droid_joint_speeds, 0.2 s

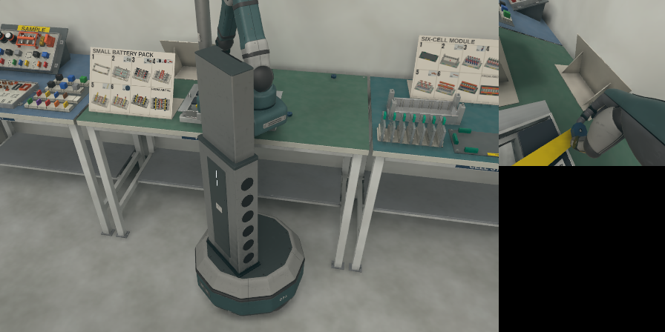R joints -77 19 133 -10 9, 140 458 973, -9 4 -100, 34 94 0, 11, tips 10 29 123, 16 65 125, 6 45 63. Torso joints 683. Base. Camera -867 -1197 1947, 46 63 -63, 80 -60 -1

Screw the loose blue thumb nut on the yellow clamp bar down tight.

[0.04, 0.00, 0.09, -0.16, 0.68, 1.00, 0.000, 0.000, 0.000, 0.000, 0.000, 0.000, 0.000, 0.000, 0.000, 0.000, 0.000, 0.000, 0.00]
